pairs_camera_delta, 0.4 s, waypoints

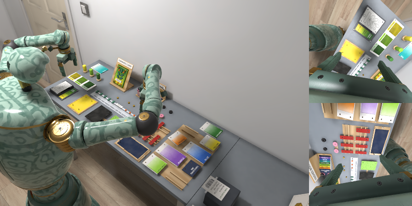R -40 7 1292, -14 69 71, -39 62 -68, 110. L -513 -206 1529, -1 74 67, 35 -63 69, 110. Base. Camera 1096, 0 -74 -67

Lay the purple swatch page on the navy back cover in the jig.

R: position x=+21 y=-3 z=-7 rotation rx=-4.6 ry=+3.5 rz=-7.5 | L: position x=+0 y=+0 z=+0
